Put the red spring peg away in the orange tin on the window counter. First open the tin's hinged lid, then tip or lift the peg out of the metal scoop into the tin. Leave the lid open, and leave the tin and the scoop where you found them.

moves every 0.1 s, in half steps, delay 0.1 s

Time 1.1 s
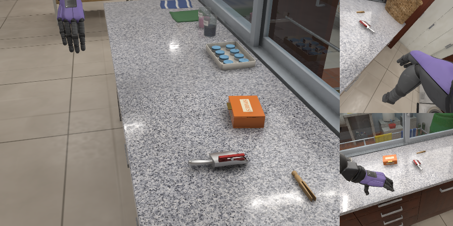C532 R430601522500600501521501402093t515490622i521603619m504605623r487605619l472601598e461548608

hold
Rm500499500
Ri498500500m500485501r500493502l500498501
Ri496500500m500461494r500464501l501481507
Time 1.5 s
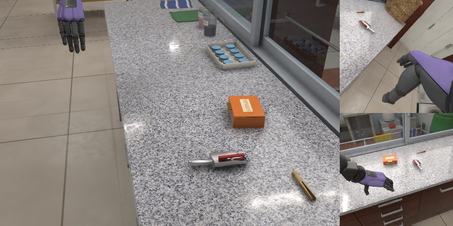C532 R430601522500600501521501402093t515490622i521603619m504604623r487605619l472601598e461548608

Ri495500500m501442477r501441485l504457503
Rm502447465r503437465l509439482
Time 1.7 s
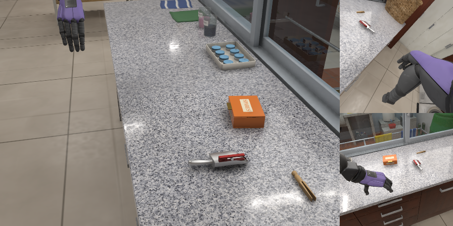C532 R430601522500600501521501402081t515490622i518603619m504569618r487573621l473583605e461548608

Rm502468470r505459461l509450468
Ri499500500r503483470
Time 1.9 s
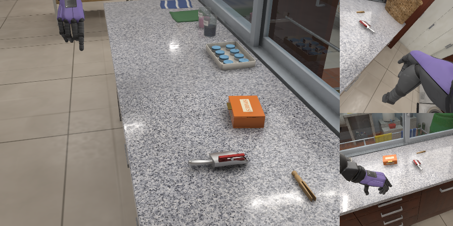C532 R430601522500600501521501402068t515490622i516603619m505543599r490541600l477549597e461548608

Rm501497493r501497490l503492483
Rr500499497l502498494
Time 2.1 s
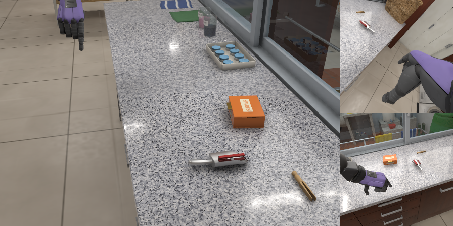C532 R430601522500600501521501402065t515490622i516603619m506537588r491532581l481533574e461548608

Rr500499497 B505500500
Rr500499496l501499498 B516500500
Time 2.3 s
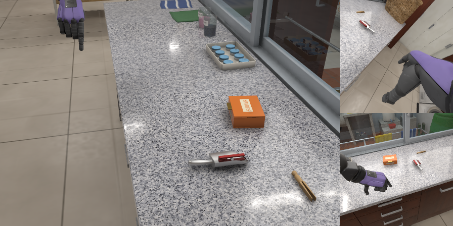C532 R430601522500600501521501402065t515490622i516603619m506537587r491532581l482533572e462548608

Rr500499498 B532500500
Rr500500498 B547500501
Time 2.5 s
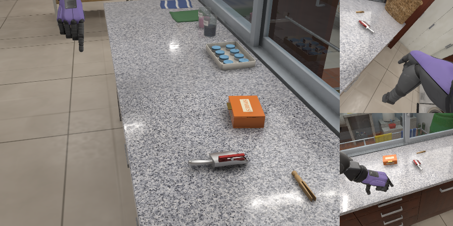C532 R431601517500600501521501402065t515490622i516603619m506537587r491531579l482532571e463548603

B558500501
B562499501
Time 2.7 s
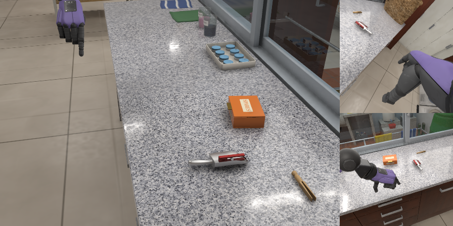C532 R434601506500600500521500402065t515490622i516603619m506537587r491531579l482532570e465548592

B559499500
B550500500
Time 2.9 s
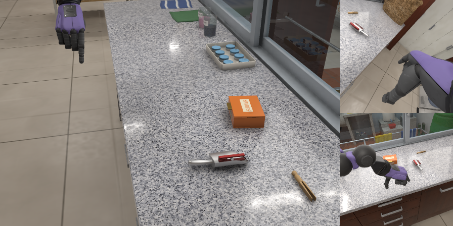C532 R436601493500600500521500402065t515490622i516603619m506537587r491532579l482532570e467548579

B537500500
B520500500
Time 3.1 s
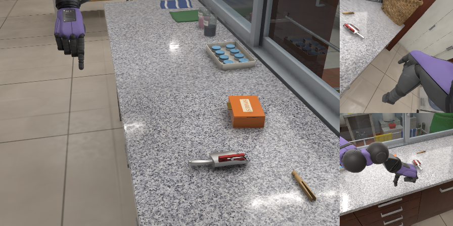C532 R438601486500600501521501402065t515490622i516603619m506537587r491532579l482532570e468548574

hold
hold
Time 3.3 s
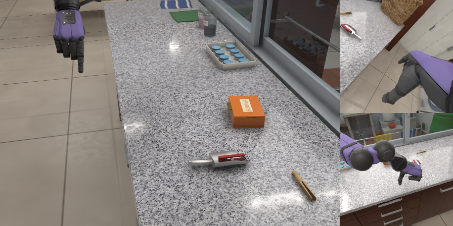C532 R438601483500600501521501402065t515490622i516603619m506537587r491532579l482532570e469548569

hold
hold
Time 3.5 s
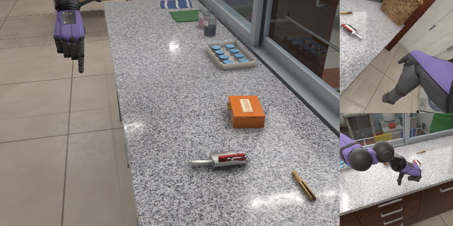C532 R438601484500600501521501402065t515490622i516603619m506537587r491532579l482532570e469548570

hold
hold
R500510500e500510500
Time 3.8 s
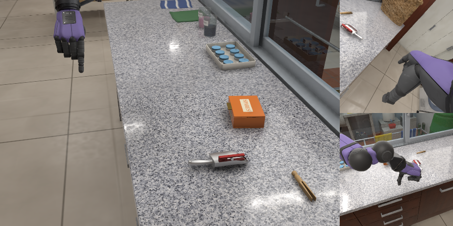C532 R438601484500600501521501402065t515490622i516603619m506537587r491532579l482532570e469548570

R500526500e500526500
R502544501e500542500
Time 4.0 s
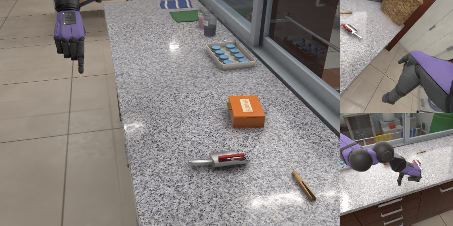C532 R438603484500600501521501402065t515490622i516603619m506537587r491532579l482532570e469550570

R500550500e500548500
R500548500e500548500
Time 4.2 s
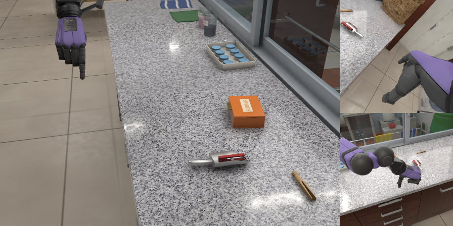C532 R438609484500600501521501402065t515490622i516603619m506537587r491532579l482532570e470555570

R500538500e498542499
R500520500
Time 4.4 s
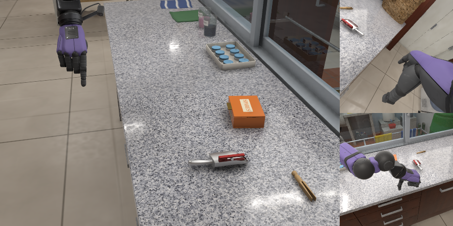C532 R438613484500600501521501402065t515490622i516603619m506537587r491532579l482532570e470560570

hold
R498498499
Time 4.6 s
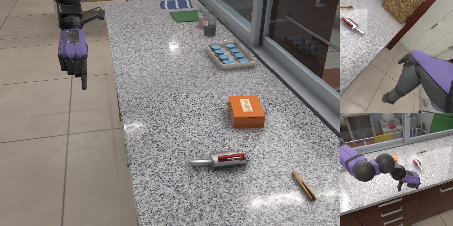C532 R438613484500600501521501402065t515490622i516603619m506537587r491532579l482532570e469561570

hold
hold
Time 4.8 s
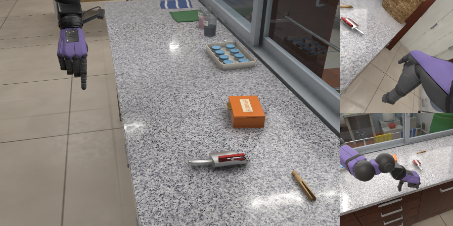C532 R438613484500600501521501402065t515490622i516603619m506537587r491532579l482532570e469561570

hold
R508502502492502505500
R520506505485504510500
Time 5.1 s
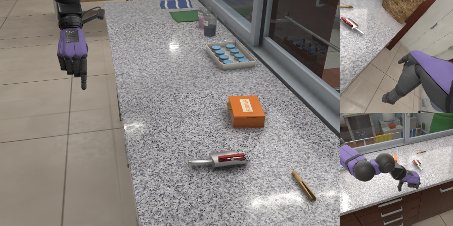C532 R438613484500600500521500402065t515490622i516603619m506537587r491532579l482532570e470562570

R552518514477508507500
R579524516471512502500
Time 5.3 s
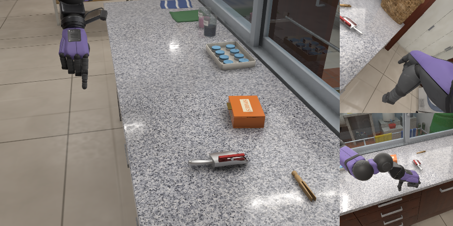C532 R440614484496600494519495402065t515490622i516603619m506537587r491532579l482532570e476571575

R602532520468516491500
R608532522471516483500
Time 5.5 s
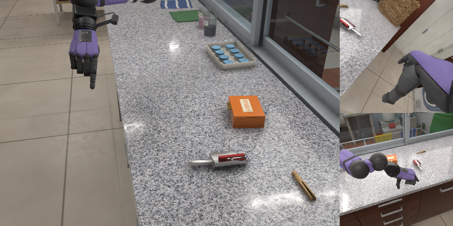C532 R449617486496599484515485402065t515490622i516603619m506537587r491532579l482532570e487582583

R609532520475514476500
R611534521478514471500
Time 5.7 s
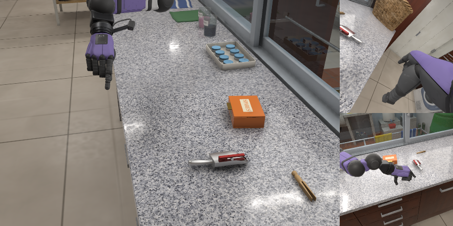C532 R460620488501597475508475404065t515490622i516603619m506537587r491532579l482532570e496589590

R610536518480512467500
R609536520483510467500
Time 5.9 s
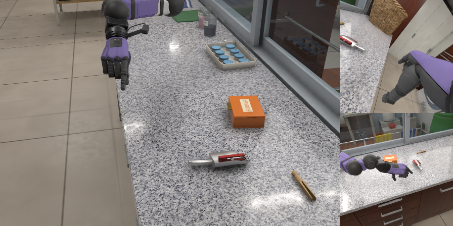C532 R468622489507595469502469405065t515490622i516603619m506537587r491532579l482532570e501591593

R607534519485510466500
R609534520488508465500
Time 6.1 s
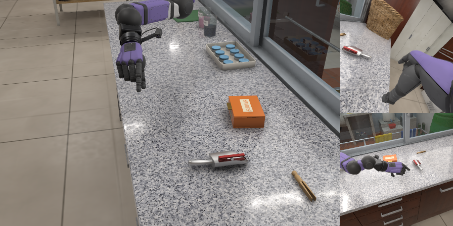C532 R480625491517591463495464407065t515490622i516603619m506537587r491532579l482532570e509595599

R610534518491506464500
R606534516494504464500
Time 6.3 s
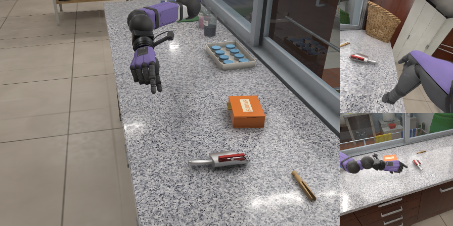C532 R494630493529586458486461409065t515490622i516603619m506537587r491532579l482532570e519598608

R608534517494504464500
R607534519495502465500
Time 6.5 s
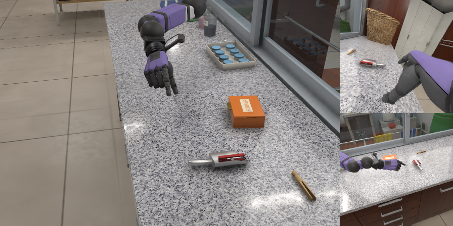C532 R505633495539581456480461410065t515490622i516603619m506537587r491532579l482532570e524599612

R605534518496500467500
R598532516498498468500
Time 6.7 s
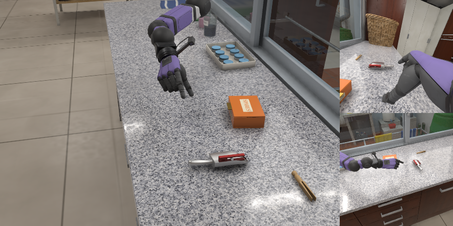C532 R514635496546577455475462411065t515490622i516603619m506537587r491532579l482532570e526599615

R581526513498498476500
R558518508500498484500
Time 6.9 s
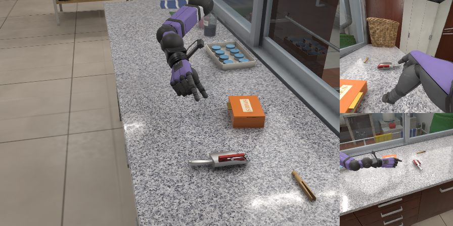C532 R526639498556570455471465411065t515490622i516603619m506537587r491532579l482532570e529599619

R530510504501500491500
R511504502500500496500
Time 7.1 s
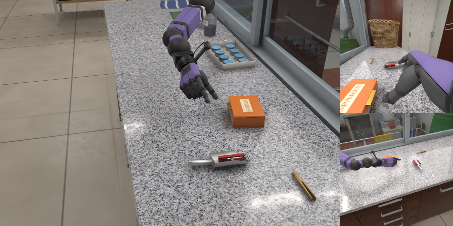C532 R531640499559567455470466411065t515490622i516603619m506537587r491532579l482532570e529599620

hold
R498498499
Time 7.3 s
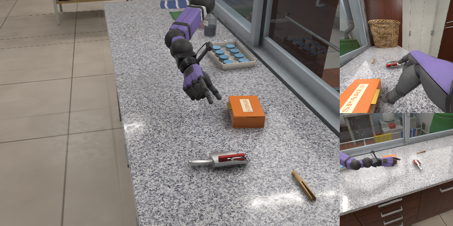C532 R532641499560566455469467411065t515490622i516603619m506537587r491532579l482532570e529599620

hold
R505512496
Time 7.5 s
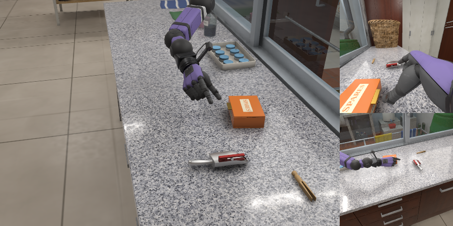C532 R532641499560566455469467411065t515490622i516603619m506537587r491532579l482532570e529599620

R512534491
R521550484
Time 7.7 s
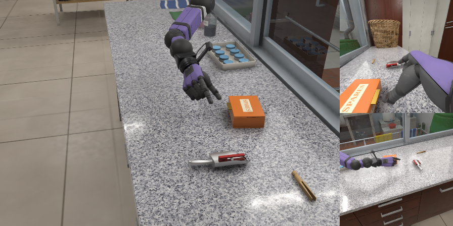C532 R532642499560566455470467411065t515490622i516603619m506537587r491532579l482532570e529599619

R527554481
R527538479
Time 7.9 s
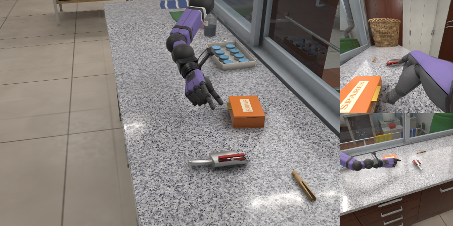C532 R535648497560566455470467411065t515490622i516603619m506537587r491532579l482532570e528599617

R522512478
R514484485
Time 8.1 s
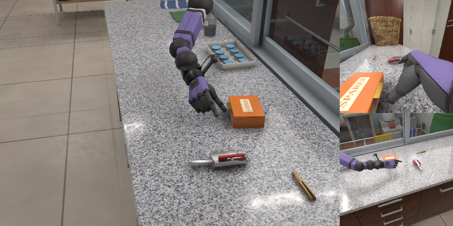C532 R538651495560566455470467411065t515490622i516603619m506537587r491532579l482532570e527599616

R510460492
R512442500499498502500
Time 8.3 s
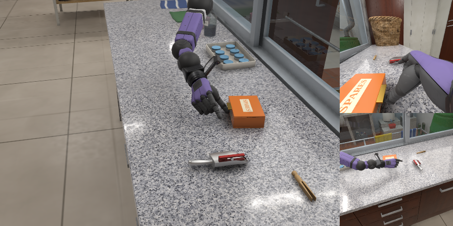C532 R539649494560566455470467411065t515490622i516603619m506537587r491532579l482532570e527599616

R523428500500498504500
R535424500500496507500
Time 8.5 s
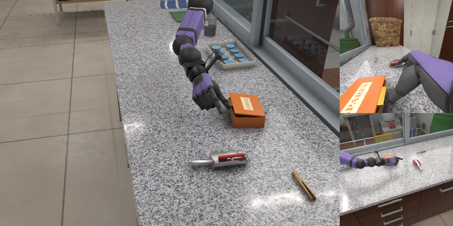C532 R540644494560567455470466411065t514490622i516603619m506537587r491532579l482532570e528599617

R548424498500496512500
R557430498501494514500t501500500
